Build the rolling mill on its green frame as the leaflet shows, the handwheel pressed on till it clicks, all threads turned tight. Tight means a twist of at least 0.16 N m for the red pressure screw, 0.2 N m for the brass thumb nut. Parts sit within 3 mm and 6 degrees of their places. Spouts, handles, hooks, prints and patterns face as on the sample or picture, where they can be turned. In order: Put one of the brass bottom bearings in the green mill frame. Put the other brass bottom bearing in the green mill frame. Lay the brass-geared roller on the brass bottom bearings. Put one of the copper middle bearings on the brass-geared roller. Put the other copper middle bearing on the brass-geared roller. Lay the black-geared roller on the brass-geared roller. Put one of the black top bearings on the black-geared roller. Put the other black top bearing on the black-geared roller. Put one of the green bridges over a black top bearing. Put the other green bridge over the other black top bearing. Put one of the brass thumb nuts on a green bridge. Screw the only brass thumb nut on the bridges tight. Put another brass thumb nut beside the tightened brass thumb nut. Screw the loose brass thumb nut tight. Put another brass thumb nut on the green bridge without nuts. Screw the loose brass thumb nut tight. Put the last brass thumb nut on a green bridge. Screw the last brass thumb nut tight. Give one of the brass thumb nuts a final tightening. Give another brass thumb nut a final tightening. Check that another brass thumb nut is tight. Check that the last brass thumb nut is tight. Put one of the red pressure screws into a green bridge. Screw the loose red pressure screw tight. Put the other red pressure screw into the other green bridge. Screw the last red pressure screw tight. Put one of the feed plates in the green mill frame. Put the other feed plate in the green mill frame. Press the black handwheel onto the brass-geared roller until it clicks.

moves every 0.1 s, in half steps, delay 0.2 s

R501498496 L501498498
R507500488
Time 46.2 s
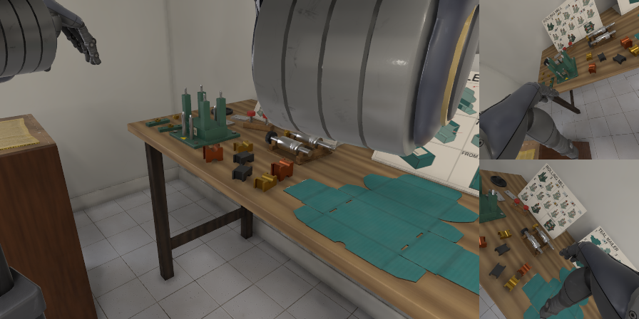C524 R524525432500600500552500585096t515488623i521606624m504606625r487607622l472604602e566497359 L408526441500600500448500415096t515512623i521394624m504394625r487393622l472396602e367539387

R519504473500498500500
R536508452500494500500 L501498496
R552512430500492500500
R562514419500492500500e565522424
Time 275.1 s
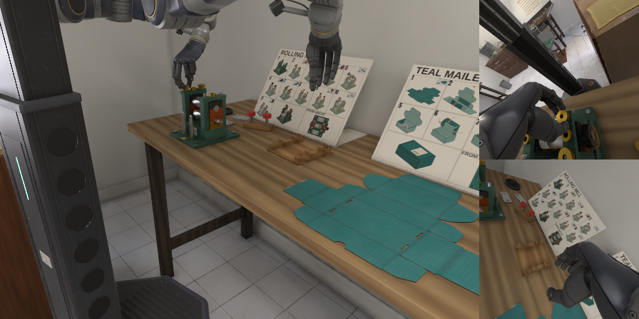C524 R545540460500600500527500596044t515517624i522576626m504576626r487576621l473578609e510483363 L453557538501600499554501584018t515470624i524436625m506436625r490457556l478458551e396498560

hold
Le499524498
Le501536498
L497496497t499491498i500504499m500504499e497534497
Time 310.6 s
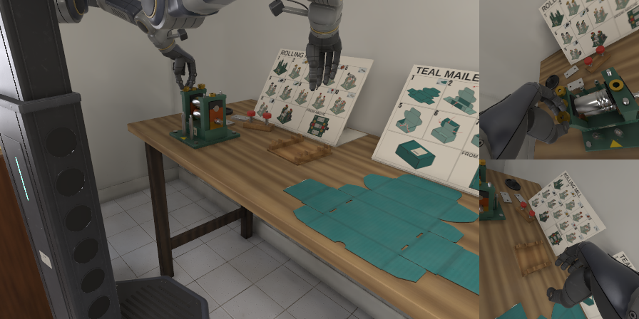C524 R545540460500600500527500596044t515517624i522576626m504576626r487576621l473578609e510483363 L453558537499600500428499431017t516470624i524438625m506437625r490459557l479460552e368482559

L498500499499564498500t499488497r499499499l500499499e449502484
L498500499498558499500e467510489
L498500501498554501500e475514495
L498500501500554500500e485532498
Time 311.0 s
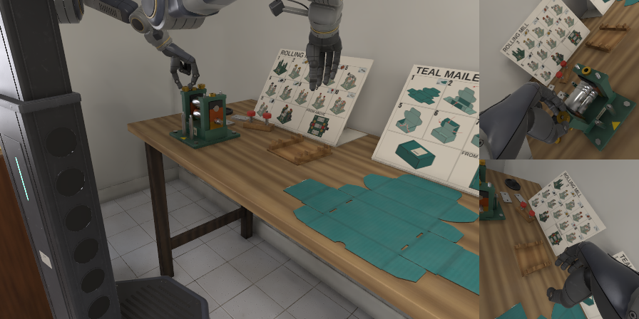C524 R545540460500600500527500596044t515517624i522576626m504576626r487576621l473578609e510482363 L453558537500600500402500478018t516470624i524438626m506437625r490458556l478459551e356480555

L498500501501556498500t499490497i499507498m500506498r500499499e487550500
L498500501499558498500t499492498i499505498m500504499e490562503
L498500501500564500500i499506498
L498500501500576500500t499490497m500505498
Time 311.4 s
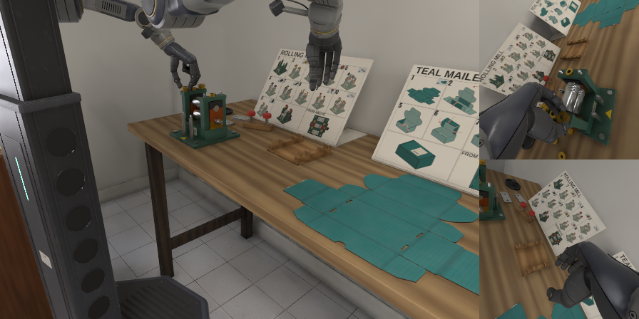C524 R545540460500600500527500596044t515517624i522576626m504576626r487576621l473578609e510483363 L453558537500600500402500519018t516470624i524438626m506437625r490457556l478458551e353490555

L498500499500586500500t499488497i499508498m500506498
L498500499502594499500e569534521
L499500498502600499500t499490497i499507498
L499500498500604500500t499489497e594508520
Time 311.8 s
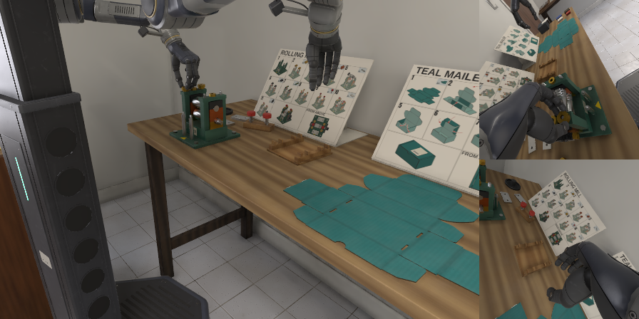C524 R545540460500600500527500596044t515517624i522576626m504576626r487576621l473578609e510482363 L453558537500600500429500570018t515470624i524438625m506437625r490457556l478458550e363501558

L498500499500604500500t499488496m500506497
L498500499500602500500e605490509
L498502499500600500500i498507498m500505498
L498504499502586499500t499495499i499504499m501502500r500500501l500500501e580486497
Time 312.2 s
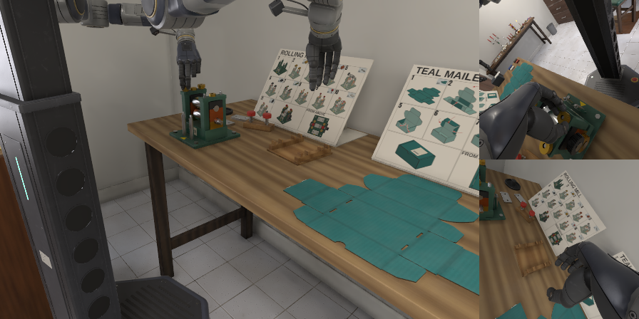C524 R545540460500600500527500596044t515517624i522576626m504576626r487576621l473578609e510482363 L453557537500600500498500600016t515470624i524438625m506438625r490457556l478458550e384502561

L498506501502566499500t500499501i500501500m500501500r500501502l501500502e559480495
L498506501502538501500
Lt498497499i500502499m500502499
Lt498496499
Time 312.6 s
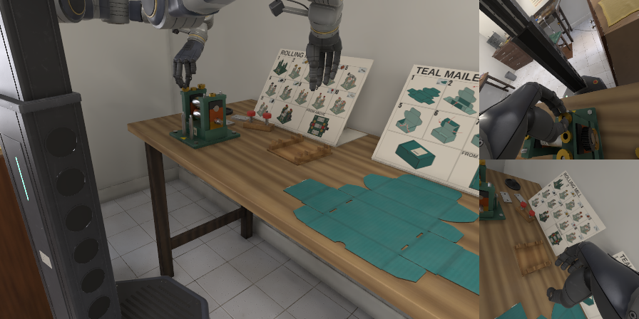C524 R545540460500600500527500596044t515517624i522576626m504576626r487576621l473578609e510482363 L453557537500600499552500585010t518466623i523441625m506440625r490458557l478459552e396498560

Lt498495498i499503499m500503499
Lt498494498
Lt498498499i500499500m500500499r500500502l500501501
Lt497505501i500493501m500495500r500500504l500501502
Lt497510501i501489501m500491501r500501504l501502506
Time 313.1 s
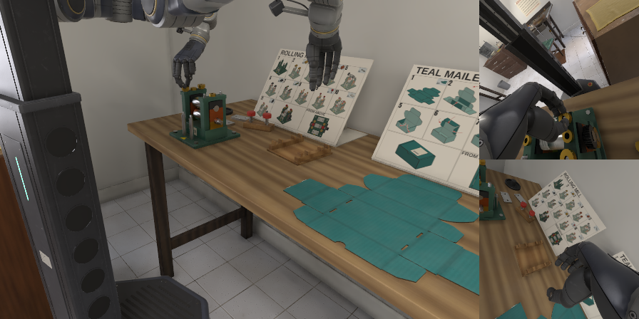C524 R545540460500600500527500596044t515517624i522576626m504576626r487576621l473578609e510482363 L453557537500600500554500584010t518466623i523442624m506440624r490458558l479459553e397498560

L498506501t497511502i501489501r500503504l500501504
Lt496513502r500501505l500500503
Lt496513502i500498500r500501503l500500502
Lt497509501r500500502
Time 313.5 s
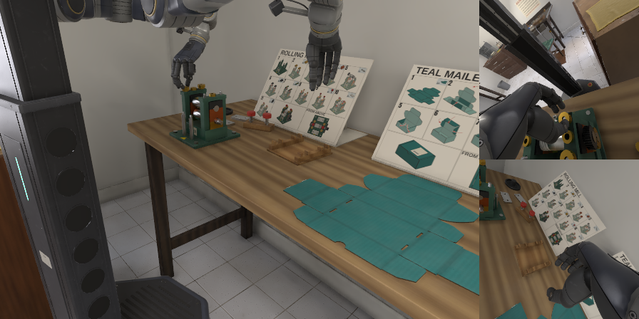C524 R545540460500600500527500596044t515517624i522576626m504576626r487576621l473578609e510482363 L453557537500600500555500584027t516472624i524430625m506431625r490460564l478460558e397498560

L498500501500498500500t500501500r500500501
L496492499500488500500t500499500e492490502
L496484499500474500500
L496474501502460499500t501498500
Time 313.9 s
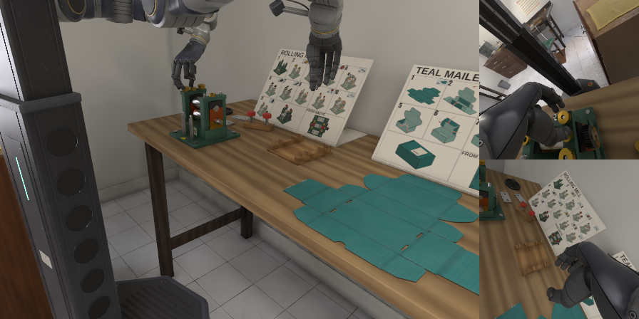C524 R545540460500600500527500596044t515517624i522576626m504576626r487576621l473578609e510482363 L454557537500600499553501585034t514479624i524430625m506431625r490460566l479461559e397499560

L496468501502450499500
L496472499499456498500e461492503
L498478499499468498500e467488501
L499488498500482500500
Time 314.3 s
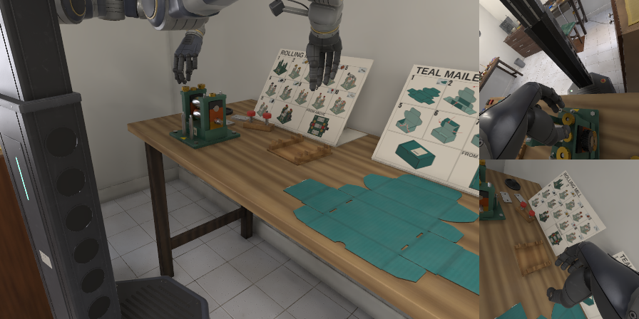C524 R545540460500600500527500596044t515517624i522576626m504576626r487576621l473578609e510483363 L453551537500600500522500598031t515477624i524430625m506431625r490460566l479461559e387496561

hold
hold
hold
hold
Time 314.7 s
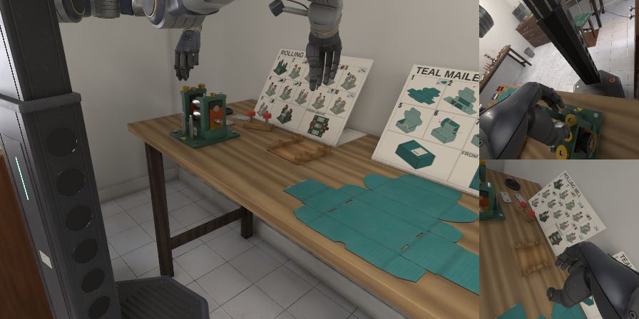C524 R545540460500600500527500596044t515517624i522576626m504576626r487576621l473578609e510482363 L453550537500600500514500599031t515477624i524430625m506431625r490460566l479461559e386495562

hold
L496500499
L496500499
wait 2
L495490510500492500500t500502500i500499500m500497500
L490486524500480500500
L485504546499464498500t500501500i500499500
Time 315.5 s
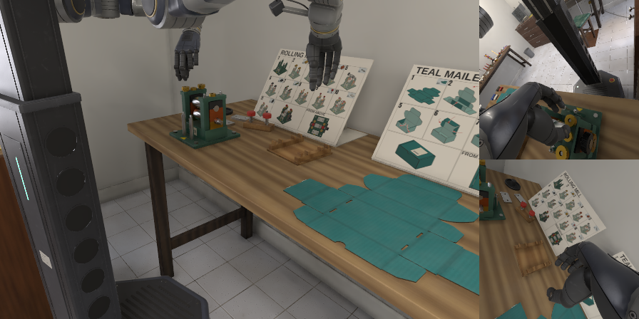C524 R545540460500600500527500596044t515517624i522576626m504576626r487576621l473578609e510482363 L453550537500600500513500599031t515477624i524430625m506431625r490460566l479461559e385495562

L480526566499450498500e447512497
L479544577500442500500e446520493
L481552577500442500500e452530491
L482564566502448499500e457534490
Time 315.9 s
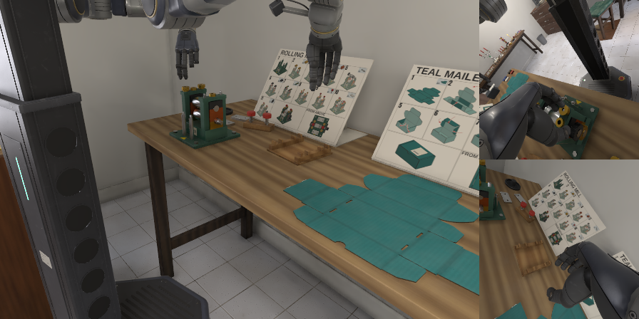C524 R545540460500600500527500596044t515517624i522576626m504576626r487576621l473578609e510482363 L450552549500600500483500598035t515478624i524429625m506428625r490460566l479461559e374498561

L484574557502454499500e466536489
L486580546502464499500e481538491
L489586534500472500500e491546490
L492588523500482500500e502548491
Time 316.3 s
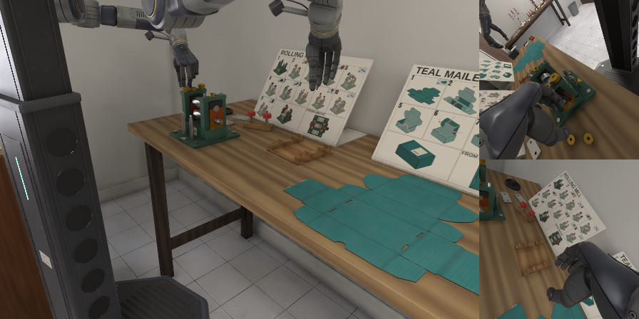C524 R545540460500600500527500596044t515517624i522576626m504576626r487576621l473578609e510482363 L447565562500600500450500587035t515478624i524429625m506428625r490460566l479461559e367503559

L496584514502490499500e508544491
L497566505502496499500e510534493
L499542498e509524495
L499520498e506512498
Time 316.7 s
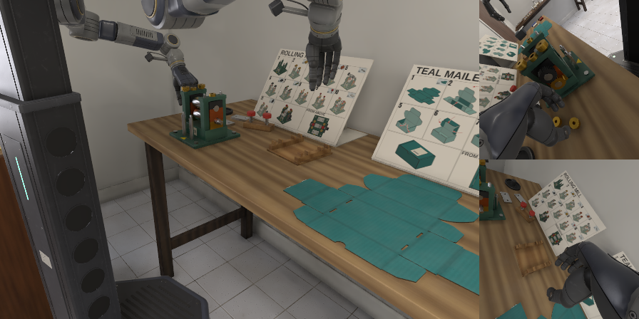C524 R545540460500600500527500596044t515517624i522576626m504576626r487576621l473578609e510482363 L446586568500600500437500578035t515478624i524429625m506428625r490460566l479461559e368515557

L498506499
hold
hold
L500512500
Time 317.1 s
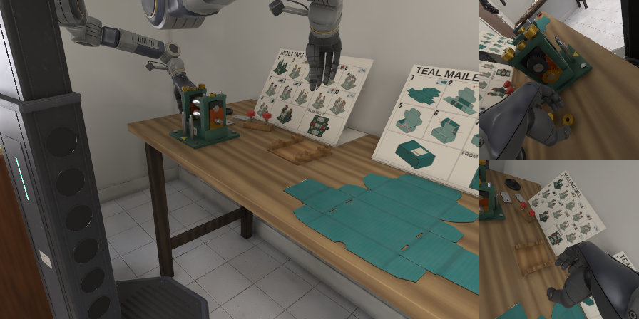C524 R545540460500600500527500596044t515517624i522576626m504576626r487576621l473578609e510482363 L446590568500600500437500578035t515478624i524429625m506428625r490460566l479461559e368517557

L500526500
L500532500502500499500
L498530501
L498518499
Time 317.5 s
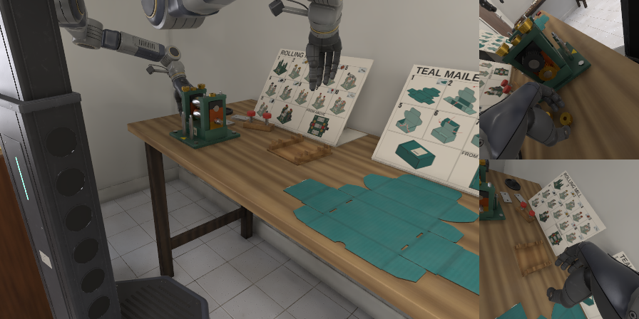C524 R545540460500600500527500596044t515517624i522576626m504576626r487576621l473578609e510482363 L446595569500600500437500578035t515478624i524429625m506428625r490460566l479461559e369519556

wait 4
L499498498
hold
L500498500
hold
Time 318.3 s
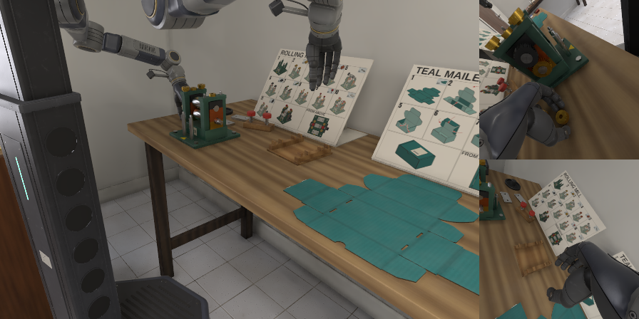C524 R545540460500600500527500596044t515517624i522576626m504576626r487576621l473578609e510482363 L446597568500600501437500578035t515478624i524429625m506428625r490460566l479461559e370521556

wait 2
Lt500495500i500504500m500505500
hold
Lt500495500i500504500m500505500
Lt500496500i500504500m500505500
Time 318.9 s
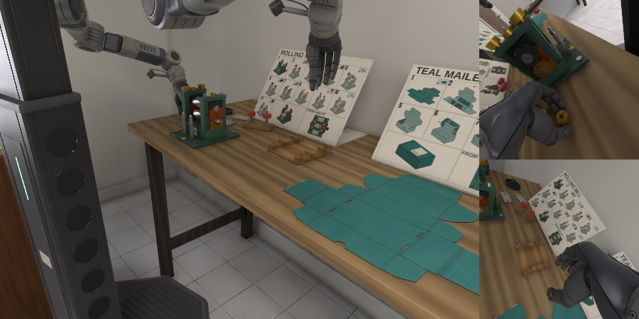C524 R545540460500600500527500596044t515517624i522576626m504576626r487576621l473578609e510482363 L446597569500600501437500578030t515476624i524431625m506430625r490460566l479461559e370521556

Lt500496500i500504500m500505500
Lt500496500i500504500m500505500
Lt500501500i500502500m500501500
Lt500494498i499502499m500502498r500500499
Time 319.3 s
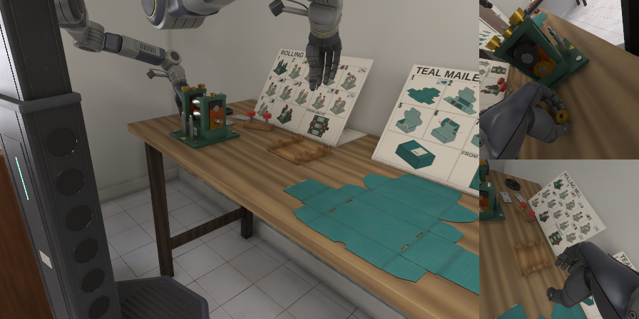C524 R545540460500600500527500596044t515517624i522576626m504576626r487576621l473578609e510482363 L446597569500600501437500578021t515471625i524435625m506436626r490460566l479461559e370521556

Lt501487496i499505498m500505497r500500497l500500498
Lt502482495i499507498m500507497l501500497
Lr500500497
Li499508498m500508497r500500497l501499498e502520493
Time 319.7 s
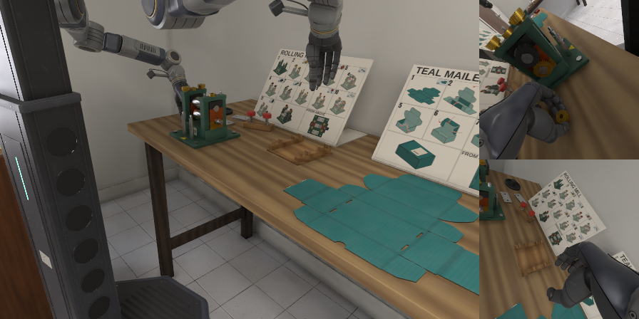C524 R545540460500600500527500596044t515517624i522576626m504576626r487576621l473578609e510482363 L446597569500600501437500578018t515470624i524436625m506437625r490460564l479461558e370521556

Lt501485495r500500497l500500498e500536485
L499500498r500500497l500500498e501538483
L499496498e501534483
L498480499r500499497l500499498e499522488
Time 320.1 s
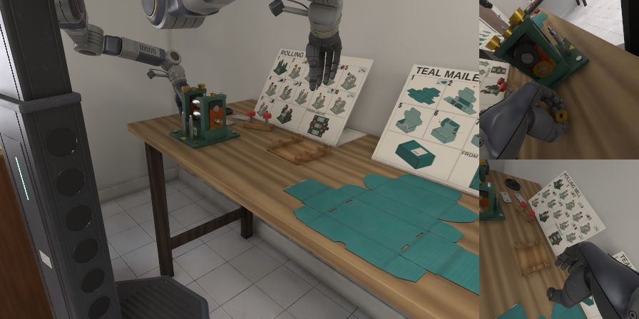C524 R545540460500600500527500596044t515517624i522576626m504576626r487576621l473578609e510482363 L446597569500600501437500578018t515469624i524436625m506437625r490460561l479460555e370527553

L498460499
L498432499
L499408498r500499498l500499498
L501398496500498500500e486458515
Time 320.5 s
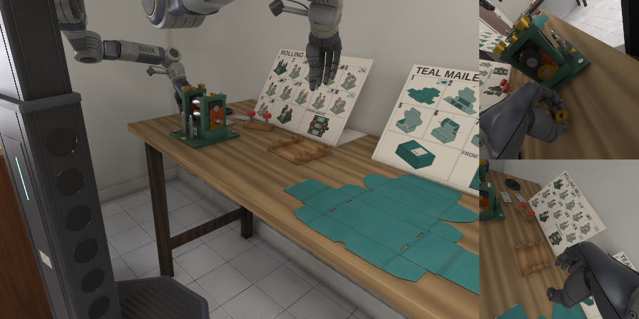C524 R545540460500600500527500596044t515517624i522576626m504576626r487576621l473578609e510482363 L446593568500600501437500578017t515469624i524436625m506437625r490460558l479459553e369529552

L502398493498492501500e483456513
L507402481498474501500r499498499e473464506
L513408467500458500500e460472497
L517426458500444500500e453478491
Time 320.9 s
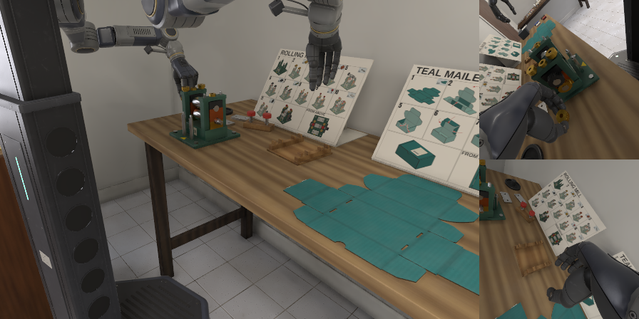C524 R545540460500600500527500596044t515517624i522576626m504576626r487576621l473578609e510482363 L447572568500600501435500576017t515469624i524436625m506437625r490459556l478458551e365520554

L519446453499436498500e457484488
L523462451499434498500e461484489
L523474451498434501500e474478495
L523482449498434501500e488472501
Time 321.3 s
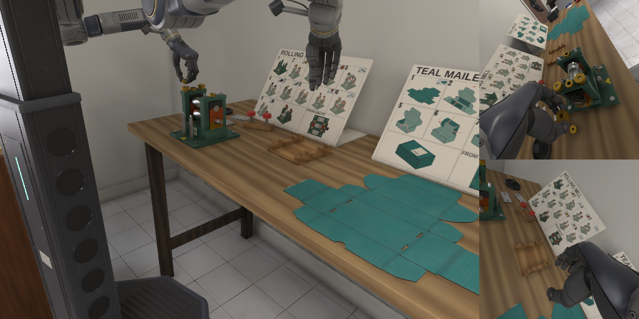C524 R545540460500600500527500596044t515517624i522576626m504576626r487576621l473578609e510482363 L451555558500600501408500539017t515469624i524436625m506437625r490457556l478458551e354514552

L521486450500434500500
L521488450499434498500
L523490449498434499500
L523490449498434499500
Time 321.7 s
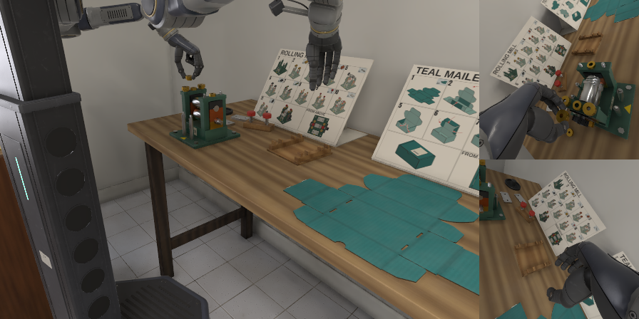C524 R545540460500600500527500596044t515517624i522576626m504576626r487576621l473578609e510482363 L456551548499600501400499491017t515469624i524436625m506437625r490457556l478458551e354508554

L523490451500432500500
L524490453500432500500e619494527
L524490453499432498500e630478522
L521492452501432498500e644476507
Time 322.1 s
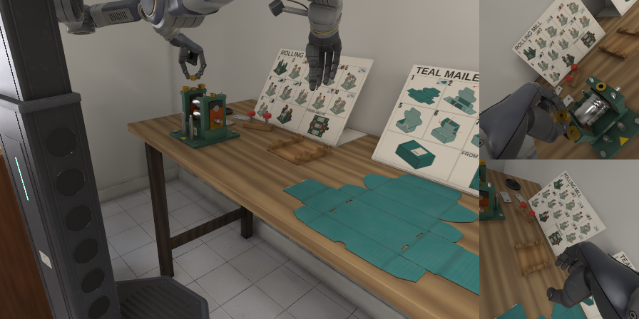C524 R545540460500600500527500596044t515517624i522576626m504576626r487576621l473578609e510482363 L461549537499600500417499444017t515469624i524436625m506437625r490457556l478458551e373507560

L521494450500434500500e648476492
L521496450498434501500e642456479
L521500452500434500500e635442464
Re503500503 L521506452500434500500e622448453
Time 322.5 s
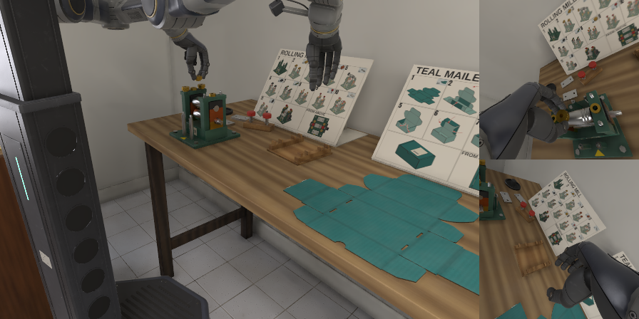C524 R545540460500600500527500596044t515517624i522576626m504576626r487576621l473578609e510482363 L466548526500600500454500411017t515469624i524436625m506437625r490457556l478458551e404500559

L519514453500438500500e600458451
L513524467500454500500e568472461
L506530484500474500500e538484474
L500520494e516492489
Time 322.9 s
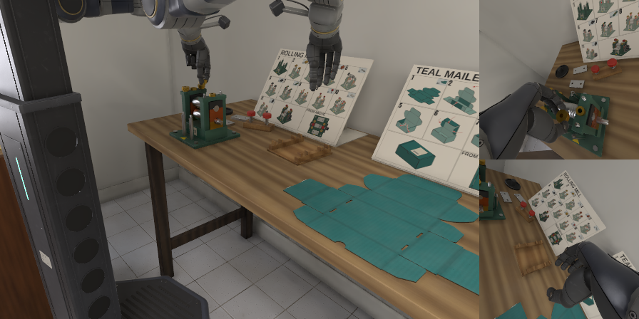C524 R545540460500600500527500596044t515517624i522576626m504576626r487576621l473578609e510482363 L471551516500600501499501400017t515469624i524436625m506437625r490457556l478458551e426491549

hold
L496500499
hold
L498500499500498500500
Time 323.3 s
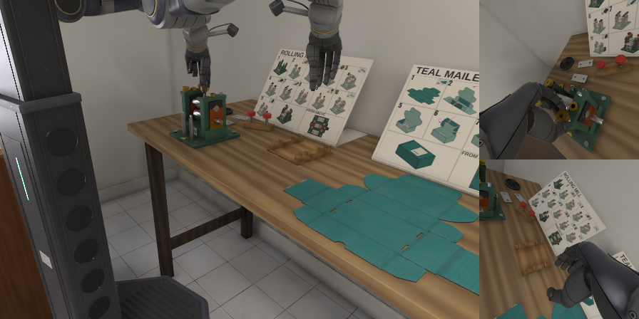C524 R545540460500600500527500596044t515517624i522576626m504576626r487576621l473578609e510482363 L472554515500600500506500400017t515469624i524436625m506437625r490457556l478458551e428490547

Le500492500
L498500499498500499500e499484498
L496502499e501480496
L494502500e499482498
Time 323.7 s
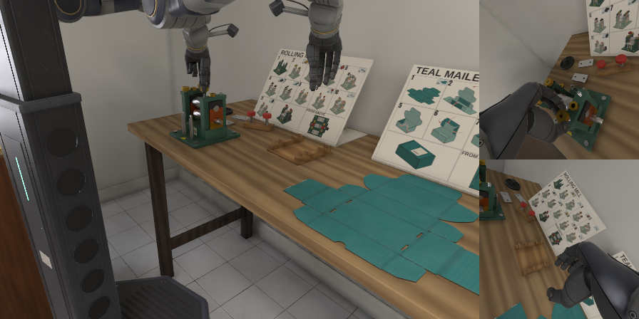C524 R545540460500600500527500596044t515517624i522576626m504576626r487576621l473578609e510482363 L472554514500600500507500400017t515469624i524436625m506437625r490457556l478458551e428489547

L496506499e501484498
L498512499e503490497
L498514499e507492494
L498514499e507492494
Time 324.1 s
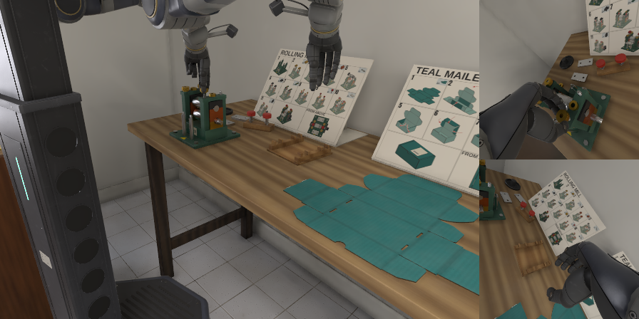C524 R545540460500600500527500596044t515517624i522576626m504576626r487576621l473578609e510482363 L471556514500600499507499400017t515469624i524436625m506437625r490457556l478458551e428486546

Le503496497
L498502499
hold
hold
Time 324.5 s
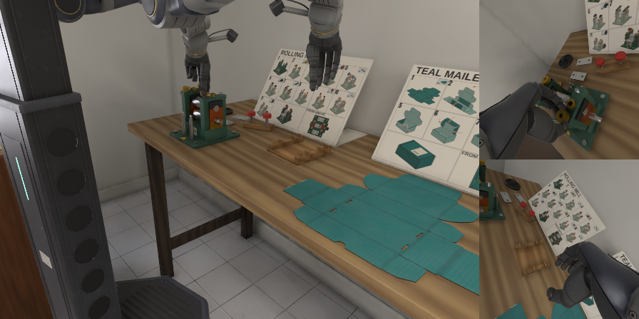C524 R545540460500600500527500596044t515517624i522576626m504576626r487576621l473578609e510482363 L471558514500600500507500400017t515469624i524436625m506437625r490457556l478458551e429484546

Lt502486496m499507498
Le497526505
Lt501487496e496544507
Lt501488497m500506498e497540505
L496504499500504500500
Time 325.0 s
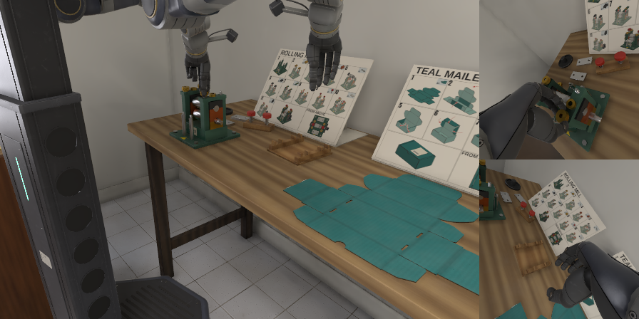C524 R545540460500600500527500596044t515517624i522576626m504576626r487576621l473578609e510482363 L471558514500600500507500400017t515469624i524436625m506437625r490457556l478458551e428489547

L496502499500512500500
L498502499500524500500
L498504499500540500500
L498502499499570498500
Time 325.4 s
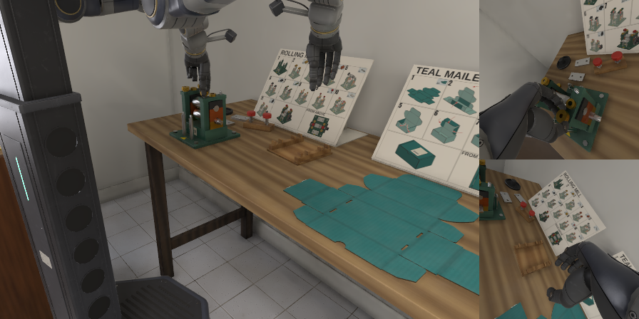C524 R545540460500600500527500596044t515517624i522576626m504576626r487576621l473578609e510482363 L471558514500600500498500400017t516470624i524436625m506437625r490457556l478458551e427490548

L498502499498594499500e425466537
L498502499500604500500
L498502499500606500500e392468536
L497502497500606500500e385466528
